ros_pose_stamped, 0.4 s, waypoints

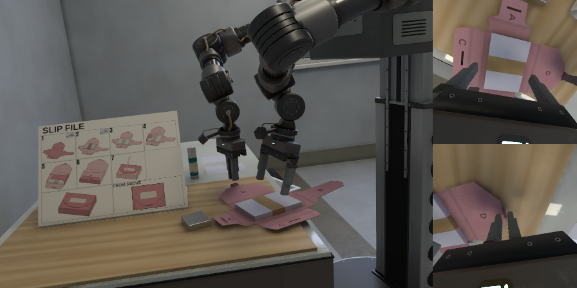R 441 -127 54, 0 1 -100, 19 -98 -1, 13. L 392 70 84, 29 -2 -96, 16 -99 7, 110. Base. Camera 755 966 432, -23 -94 -23, -96 26 -10
right_pose: {position: {x: 0.4406, y: -0.1270, z: 0.0543}, orientation: {x: -0.995, y: -0.095, z: -0.001, w: 0.003}}
right_gripper: {position: 0.0135}
left_pose: {position: {x: 0.3920, y: 0.0704, z: 0.0836}, orientation: {x: 0.986, y: 0.083, z: 0.144, w: 0.024}}
left_gripper: {position: 0.1100}
base: {forward: 0.0000, left: 0.0000, turn_left: 0.000}

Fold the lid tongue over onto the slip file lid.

right_pose: {position: {x: 0.4407, y: -0.1263, z: 0.0546}, orientation: {x: -0.996, y: -0.095, z: -0.001, w: 0.002}}
left_pose: {position: {x: 0.3909, y: 0.0590, z: 0.0678}, orientation: {x: 0.984, y: 0.091, z: 0.155, w: -0.015}}
